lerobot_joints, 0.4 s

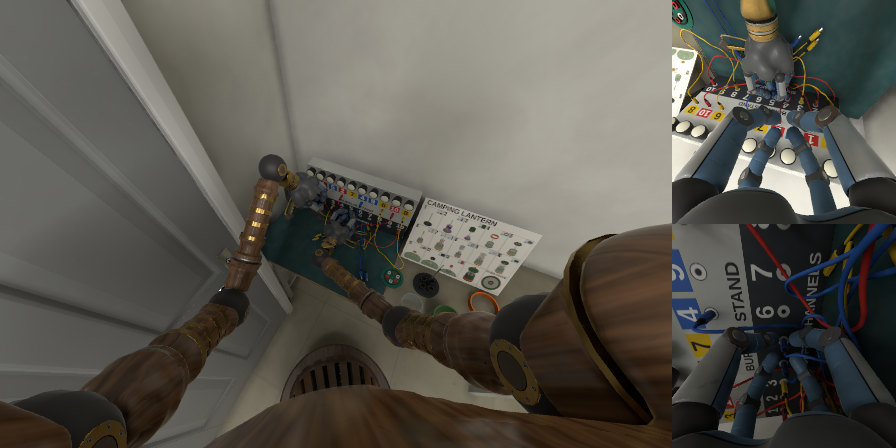R joints 2 11 -35 64 -83 -66 -30, 763 -196 63, 80 -59 -12, 35 62 -70, 29, tips 0 -24 179, 25 -1 178, 1 25 178, -24 0 179. L joints 6 28 -29 99 33 -97 -43, 715 -51 254, 22 -45 -87, -15 86 -49, 18, tips 0 19 179, 19 0 179, 0 -19 179, -19 0 179. Torso joints 511. Base. Head -10 54. Camera 108 -13 945, 57 -11 -81, -18 -98 0
{"right_j1.pos": 2.1, "right_j2.pos": 11.3, "right_j3.pos": -35.3, "right_j4.pos": 64.1, "right_j5.pos": -82.9, "right_j6.pos": -66.1, "right_j7.pos": -29.9, "right_grip.pos": 15, "right_thumb_x.pos": 0.0, "right_thumb_y.pos": -23.7, "right_thumb_z.pos": 179.1, "right_index_x.pos": 24.7, "right_index_y.pos": -0.7, "right_index_z.pos": 178.1, "right_middle_x.pos": 0.7, "right_middle_y.pos": 25.2, "right_middle_z.pos": 178.5, "right_ring_x.pos": -23.7, "right_ring_y.pos": 0.2, "right_ring_z.pos": 179.1, "left_j1.pos": 5.9, "left_j2.pos": 27.9, "left_j3.pos": -29.2, "left_j4.pos": 99.2, "left_j5.pos": 32.6, "left_j6.pos": -97.2, "left_j7.pos": -42.8, "left_grip.pos": 9, "left_thumb_x.pos": 0.0, "left_thumb_y.pos": 19.0, "left_thumb_z.pos": 178.7, "left_index_x.pos": 19.3, "left_index_y.pos": -0.3, "left_index_z.pos": 178.5, "left_middle_x.pos": -0.1, "left_middle_y.pos": -19.0, "left_middle_z.pos": 178.5, "left_ring_x.pos": -18.6, "left_ring_y.pos": 0.4, "left_ring_z.pos": 178.8, "t1.pos": 510.7, "forward.pos": 0.0, "left.pos": 0.0, "turn_left.pos": 0.0, "pan.pos": -10.5, "tilt.pos": 54.3}

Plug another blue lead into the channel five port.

{"right_j1.pos": 1.9, "right_j2.pos": 10.7, "right_j3.pos": -35.4, "right_j4.pos": 65.1, "right_j5.pos": -83.0, "right_j6.pos": -66.6, "right_j7.pos": -30.4, "right_grip.pos": 16, "right_thumb_x.pos": 0.0, "right_thumb_y.pos": -22.9, "right_thumb_z.pos": 178.3, "right_index_x.pos": 27.0, "right_index_y.pos": -1.8, "right_index_z.pos": 180.1, "right_middle_x.pos": -0.3, "right_middle_y.pos": 28.3, "right_middle_z.pos": 180.5, "right_ring_x.pos": -23.4, "right_ring_y.pos": 0.1, "right_ring_z.pos": 179.1, "left_j1.pos": 5.3, "left_j2.pos": 26.4, "left_j3.pos": -28.8, "left_j4.pos": 100.7, "left_j5.pos": 29.5, "left_j6.pos": -96.7, "left_j7.pos": -37.2, "left_grip.pos": 10, "left_thumb_x.pos": 0.0, "left_thumb_y.pos": 19.0, "left_thumb_z.pos": 178.7, "left_index_x.pos": 19.7, "left_index_y.pos": -0.3, "left_index_z.pos": 178.7, "left_middle_x.pos": -0.1, "left_middle_y.pos": -19.4, "left_middle_z.pos": 178.7, "left_ring_x.pos": -19.0, "left_ring_y.pos": 0.4, "left_ring_z.pos": 179.0, "t1.pos": 510.6, "forward.pos": 0.2, "left.pos": -0.1, "turn_left.pos": 0.0, "pan.pos": -10.4, "tilt.pos": 54.2}
